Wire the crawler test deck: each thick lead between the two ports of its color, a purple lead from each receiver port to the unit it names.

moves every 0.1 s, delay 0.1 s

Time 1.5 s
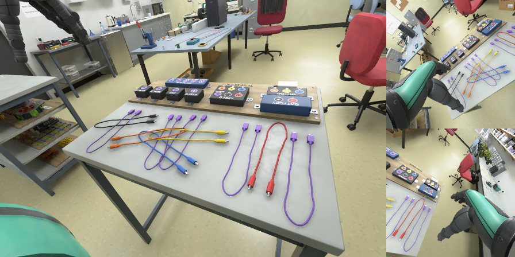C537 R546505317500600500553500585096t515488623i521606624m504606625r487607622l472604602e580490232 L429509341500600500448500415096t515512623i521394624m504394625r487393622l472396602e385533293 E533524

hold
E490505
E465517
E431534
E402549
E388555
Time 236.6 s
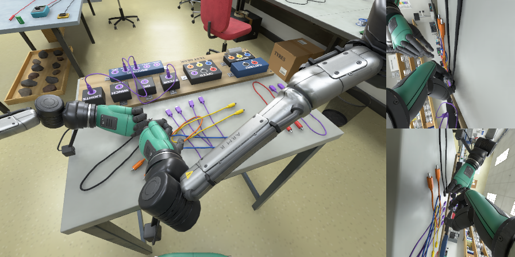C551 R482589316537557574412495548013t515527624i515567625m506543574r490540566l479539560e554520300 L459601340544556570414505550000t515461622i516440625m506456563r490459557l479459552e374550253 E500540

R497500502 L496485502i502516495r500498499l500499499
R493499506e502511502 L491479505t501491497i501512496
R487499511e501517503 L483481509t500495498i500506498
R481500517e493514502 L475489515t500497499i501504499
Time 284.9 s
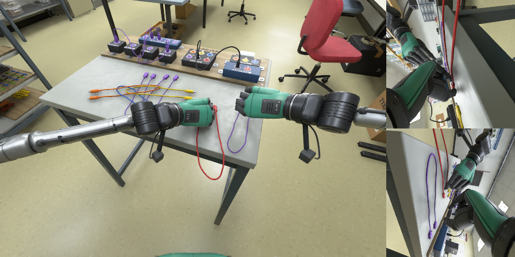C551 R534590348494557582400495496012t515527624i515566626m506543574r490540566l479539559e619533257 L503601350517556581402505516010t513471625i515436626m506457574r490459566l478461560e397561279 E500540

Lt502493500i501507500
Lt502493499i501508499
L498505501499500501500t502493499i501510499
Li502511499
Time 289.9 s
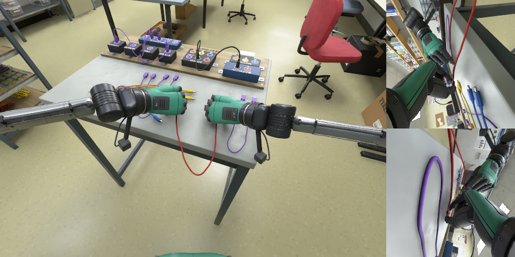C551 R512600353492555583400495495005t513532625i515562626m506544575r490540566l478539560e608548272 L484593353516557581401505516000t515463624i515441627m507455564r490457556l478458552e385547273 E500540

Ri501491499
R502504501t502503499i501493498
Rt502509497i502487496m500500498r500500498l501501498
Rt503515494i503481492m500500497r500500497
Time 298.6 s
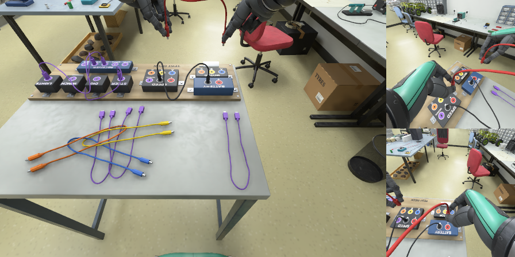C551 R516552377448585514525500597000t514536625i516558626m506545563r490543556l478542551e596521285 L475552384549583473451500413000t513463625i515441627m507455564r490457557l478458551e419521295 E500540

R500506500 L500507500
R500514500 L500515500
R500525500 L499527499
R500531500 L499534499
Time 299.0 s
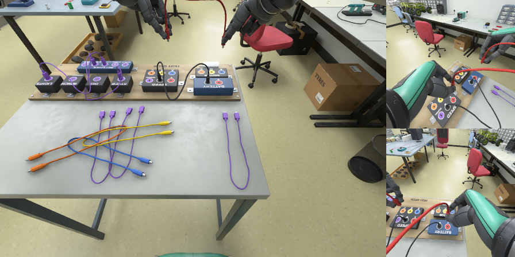C551 R516555377448585514525500597000t514536625i516558626m506545563r490543556l478542551e596522285 L475555384548583473451500413000t513463625i515441627m507455564r490457557l478458551e418523296 E500540

R500538500501499501500 L499542499
R501541500e503516500 L499545499500499500500
R501540499e502513500 L499543498e495517500
R500533499e500511501 L499537499e499513500
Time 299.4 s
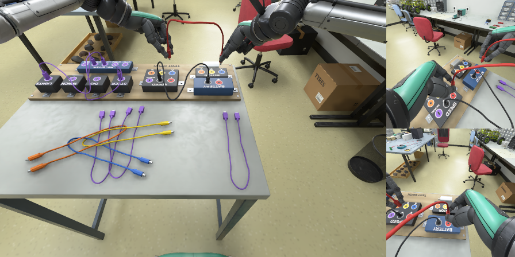C551 R516569377448584514524499597000t514536625i516558626m506545563r490543556l478542551e597528285 L474570383549583473451500413000t513463625i515441627m507455564r490457557l478458551e415530295 E500540

R500524499e499507501 L499526499
R500517500e499506501 L500518499t502491497i502512496
R500508500 L500509499
hold
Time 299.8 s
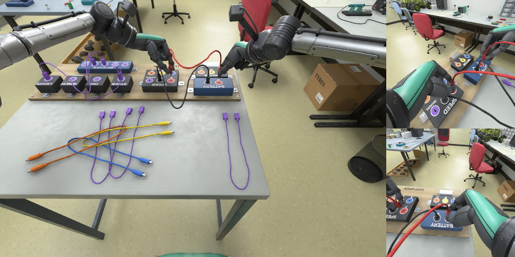C551 R516580377447584514524499597000t514536625i516558626m506545563r490543556l478542551e597531286 L474582383549583473451500413000t513463625i515441627m507455564r490457557l478458551e415535295 E500540

hold
Rt501510497l500500501
hold
hold
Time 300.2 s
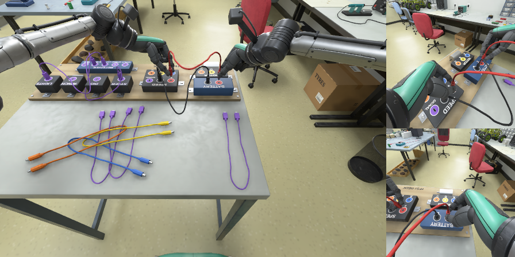C551 R516581377447584514524499597000t514536625i516558626m506545563r490543556l478542551e597532286 L474583383549583473452500413000t514464625i516442626m507455564r490457557l478458551e415535296 E500540

hold
hold
R501499500
hold
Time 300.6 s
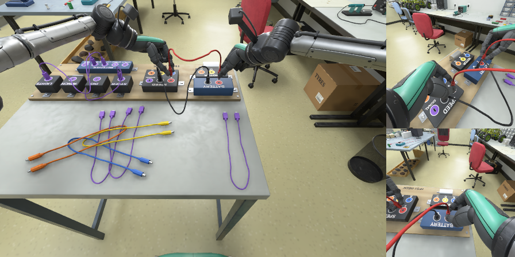C551 R516581377447584514524499597000t513536625i516558626m506545563r490543556l478542552e597532286 L474583383549583473452500413000t514464625i516442626m507455564r490457557l478458551e415535295 E500540

hold
hold
hold
hold
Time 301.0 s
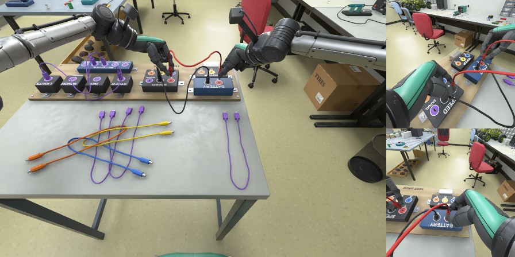C551 R517581377447584514524499597000t513536625i516558626m506545563r490543556l478542552e597532286 L474583383549583473452500413000t514464625i516442626m507455564r490457557l478458551e415535295 E500540

hold
hold
hold
hold
R500502500 L499502500499500500500
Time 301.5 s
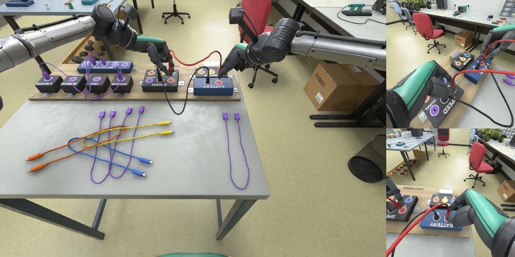C551 R517581377448584514524499597000t513536625i516558626m506545563r490543556l478542552e597532286 L474583383549583473452500413000t514464625i516442626m507455564r490457557l478458551e415535295 E500540

R500504500 L499504500498500501500
R500505500500500499500 L499506501497500501500
R500505500 L500507501
R500505500 L499507500498500500500
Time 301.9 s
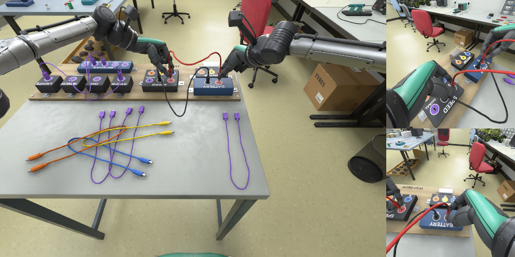C551 R517582377448584514524499597000t513536625i516558626m506545563r490543556l478542552e597532286 L474585383548583471452497413000t514464625i516442626m507455564r490457557l478458551e417536296 E500540

R500505500 L499505500
R500504500 L500504500
R501504500 L501504500
Rt502511496l501500500 L500503500
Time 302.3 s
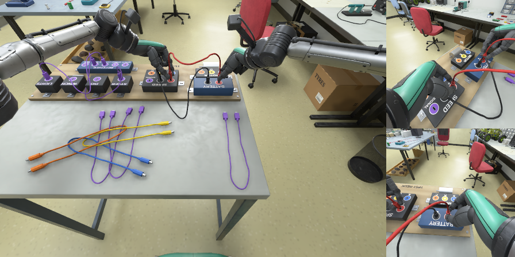C551 R517584377448584514524499597000t514536625i516558626m506545563r490543556l478542552e597533286 L474587383548582470452496413000t514464625i516442626m507455564r490457557l478458551e418537297 E500540

Rt502513496i502488496 Lt502489497i502512496
Rt501514495i502486495 Lt502487496i502514495m500500499
Rt502516494i503484494l500500499 Lt502485495i503515495
R500502500t502518494i503483494 Lt502483495i503517494r500500499
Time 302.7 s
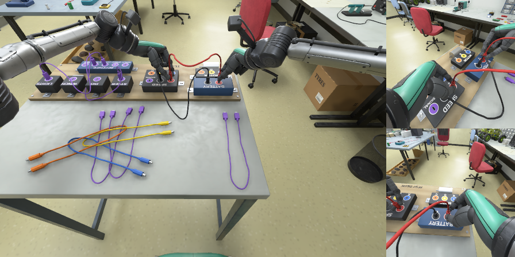C551 R517584377448584514524499597000t514537624i516558626m506545563r490543556l478542552e597533286 L474587383548582470452496413000t515464625i516442626m507455564r490457557l478458551e419538297 E500540

R500503500t502519493i503481493 L500502500t502481493i503519492
R500504500 L500503500t502480493i503520492
R500505500 L500504500l500500499
R499506500 L500505500
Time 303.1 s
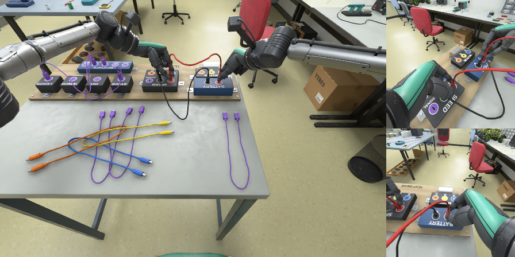C551 R517584378448584514524499597000t514537624i516558626m506545563r490543556l478542551e597533286 L474588383548582470452496413000t515463625i517443626m507455563r490457556l478458551e419538297 E500540

R499506501 L501505500
R500507501 L501505501
L501505501
R501507500
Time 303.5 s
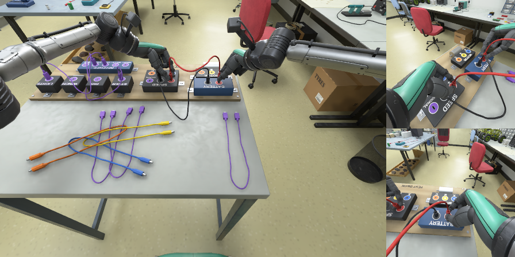C551 R517585378448584515524498597000t514537624i516558626m506545563r490543556l478542551e596534287 L474588383548583470452496413000t515463625i520443626m507455563r490457556l478458551e419538297 E500540

hold
hold
L501506501
Lt503479492i500520491
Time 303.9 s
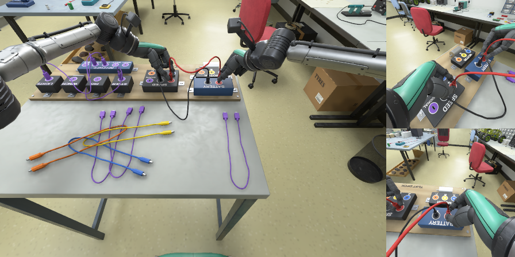C551 R517585378448584515524498597000t514537624i516558626m506545563r490543556l478542551e597534287 L474588384548583470452496413000t515463625i520443626m507455563r490457556l478458551e419538297 E500540

L501507501
L501507501
L502506500i491516493
L503506500
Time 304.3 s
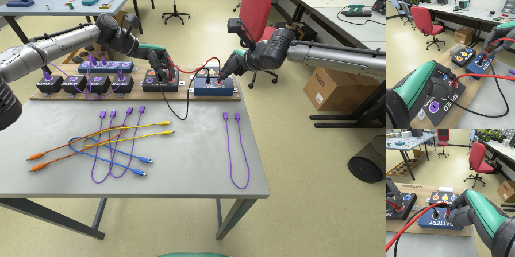C551 R517585378448584515524498597000t514537624i516558626m506545563r490543556l478542551e597534287 L473589384548583470452496412000t513462624i529447625m507455563r490457556l478458551e419539297 E500540

Lt504481493i494517493
Li503521492
R499506501
hold
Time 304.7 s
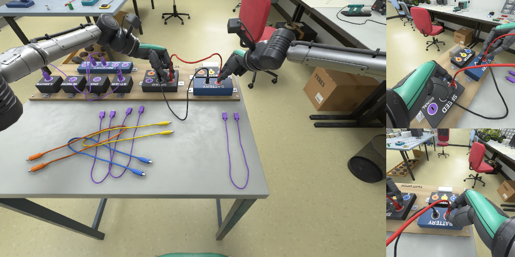C551 R517585378448584515524498597000t514537624i516558626m506545563r490543556l478542551e596534287 L474589384548582470452496412000t513463625i517443626m507455563r490457556l478458551e419539297 E500540

hold
hold
hold
hold
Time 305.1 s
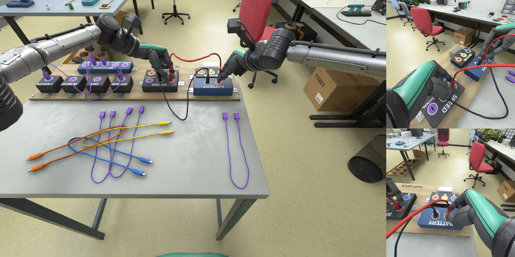C551 R517585378448584515524498597000t514537624i516558626m506545563r490543556l478542551e596534287 L474589384548582470452497412000t512463625i517443626m507455563r490457556l478458551e419539297 E500540

Rt501518493i504481492
hold
hold
hold
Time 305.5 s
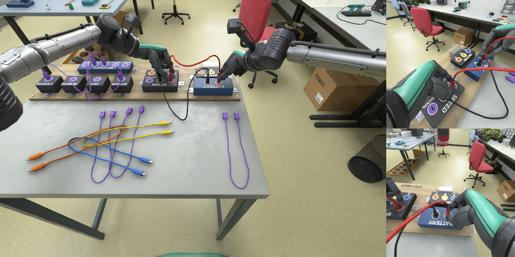C551 R517585378448584514524498597000t514537624i519557626m506545563r490543556l478542551e596534287 L474589384548582470452497412000t512463625i517443626m507455563r490457556l478458551e419539297 E500540

hold
hold
R500503502t501514495i499484494 L499505500t505479492i503521491
R500501501t500505498i499494498 L499503500t504484495i502515494m500500502r500500502l501500501
R500500501t500499500i501500500 L499501501t503496498i500504497m500503504r500501503l501502505
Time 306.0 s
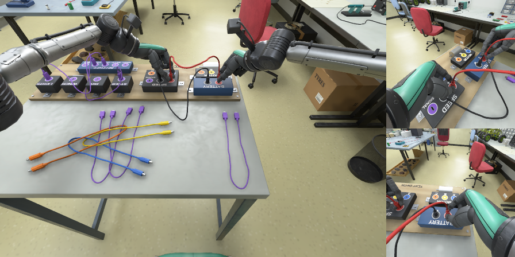C551 R517585378448584514524499597000t514537624i519557626m506545563r490543556l478542551e596534287 L474589384548582470452497413000t512463625i516443626m507455563r490457556l478458551e419539297 E500540

R501499501i501501500 L499501500t503505500i499495499m500501509r500502508
Rt501499500i501502500 L499500500500500500500t503507500i498493500m500500506r500501505l501502507
R500499501499501499500t500498500i500502500 L500499500501500501500t503507500i499493500m500500504
R498497500496503493500t500495500i500505500m500500501r500500501l500500501 L502496499505500507500t502506500m499500502r500500502
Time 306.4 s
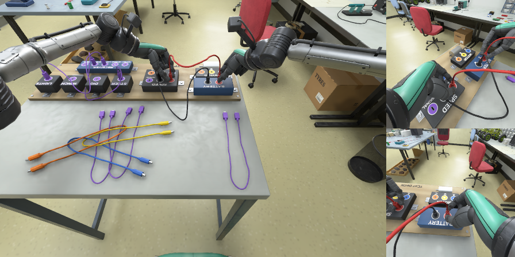C551 R517585377448584514524499597002t514535624i520559626m506545563r490543556l478542551e597534286 L474589383548582470451496413004t514467624i515439625m507457570r490459562l479461556e419538297 E500540

R496494500494507486500t501494500i498505500m500499505r500498503l501498504 L503493497509500513500i500499500m499500502
R494492500492509481500t501497500i497503499m500500506r500497504l500499503 L503490497512500517500m500500502r500500502l500500501
R494492500491509480500m500500506r500498506l500499504e466480519 L503491497512500518500t500499500i500501500m500500502r500500502
R494493501491509481500i497500499m500499505r500499504e462480518 L504491497512501519500t499498500e499468498
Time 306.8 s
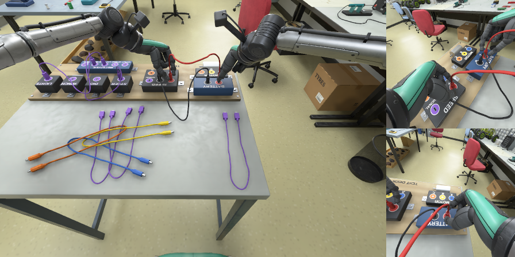C551 R516583377463592511532501595010t515529624i518564626m506545567r490541559l478540554e590530290 L474587383535591478452497412011t516472624i515435625m506457573r490459564l479461559e415532295 E500540

R495494502491509481500m500499504 L505492497512501519500r500501501e503467497
R495495502491509481500m500499503r500500502l501500502 L505492498512500519500e507468497
R495494501492508481500r500500502 L504493498511500517500e510469496
R496496500495506488500m500500501r500500502 L502495498508500511500e508480499
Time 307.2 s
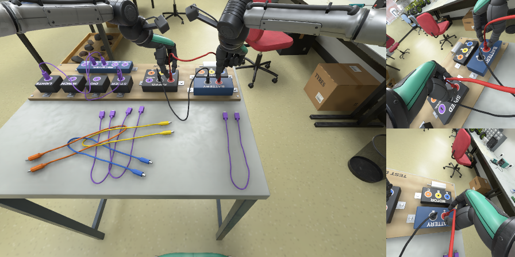C551 R516581378490599502544502590009t515530624i515564625m507544573r490540563l478540556e574523297 L475584382510599494452499413009t515471624i515436625m506457574r490460566l479461560e415520294 E500540

Rr500500502l500500501
Rl500500501 L500501499500500501500
hold
hold
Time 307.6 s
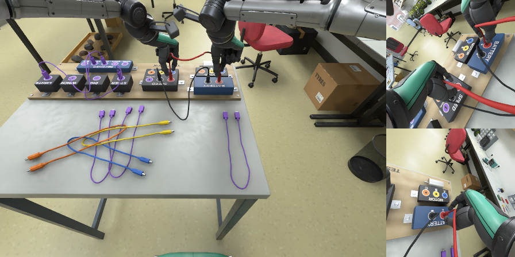C551 R515579377500600498549501587009t515530624i515564625m507544574r490540566l478540558e567521298 L475583382500600500451500413009t515470624i515436625m506457574r490460566l479461560e417514293 E500540

Rl500499501
hold
R501500500t500505500i500496500l501499501 L501500500t500495500i500504500
R502500501
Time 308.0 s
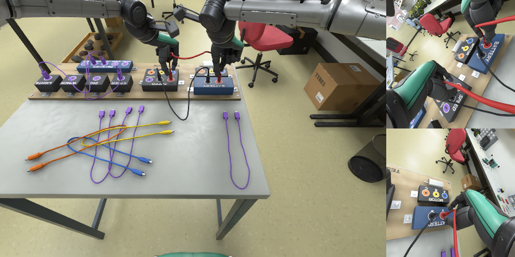C551 R515579377500600499549501587009t515530624i515564625m507544574r490540566l478539559e567521298 L475583382500600500451500413009t515470624i515436625m506457574r490460566l479461560e417514293 E500540

R503499502t500505500i500496500 L502500501i500505500
Rt500504500i501495500 Lt500496500i501505500
Rt500504500 Lt500496500i501505500
Rt500504500i501495500 Lt500496500i501505500
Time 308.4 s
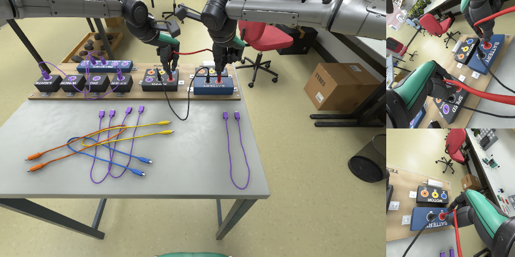C551 R516579378500600499549501587001t515535624i516559625m507544574r490540566l479539559e567521298 L476583382500600500451500413001t515465624i516441625m506457574r490460566l479461560e418514294 E500540

R500502499t500505500i500495500 L500501499t499501500i500505500
R500506500t500501500i500495500 L500505500i500505500
R500507500t500505498i500495498 L500507500t500499500
R500506500t501514495i502486495m500500498r500501498l500500498 Lt501491498i501506498m500500499l500500499
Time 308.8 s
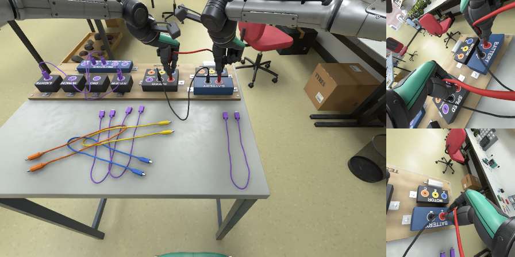C551 R516580378500600499549501587000t515537625i516555626m507544574r490540566l479539559e568522299 L476583383500600500451500413000t515465625i516447626m506457574r490460566l479461560e418515294 E500540

Rt502522492i504480491m500500497r500500497 Lt501489497i501507497m500500497r500499498l500500498
Rt502523492i504478491m500500497l501500497 Lt501489497r500500497l501500497
Rt503522492m500500497r500500497 Lm500500497
Rm500500497r500500497l501501497 Lr499499498l500499498
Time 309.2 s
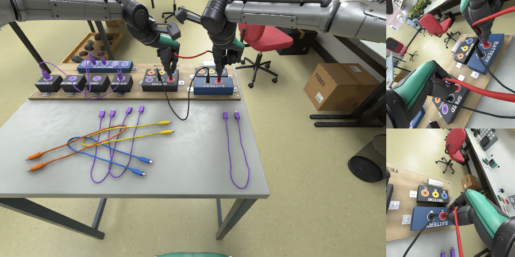C551 R516580378500600499549501587000t514540624i516555626m507544571r490540564l479539557e567522299 L476584383500600500451500413000t515463625i516448625m506457572r490460564l479461558e418515294 E500540

R500504500m500500497r500500497 Lm500500498
hold
R500505499m500500497r500501497l500500498 L499506500
R501506499 L499508500
R501508498 L499510500
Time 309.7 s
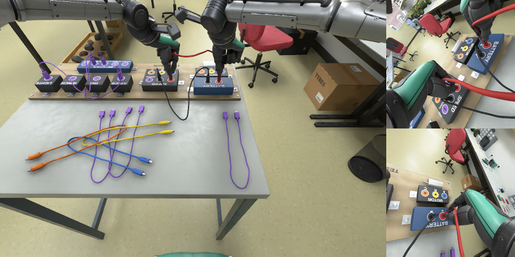C551 R516580378500600499549501587000t515540625i516555626m507544567r490540560l479540554e568522299 L476584383500600500451500413000t515462624i516447626m506457569r490459562l478460556e418515294 E500540

R501509498m500500497r500501498l500501498 L499512500
R501511499499500499500 L499513501
R500513500 L498513501
R500514500i504478490m500501499r499501499l500501499 L498515501
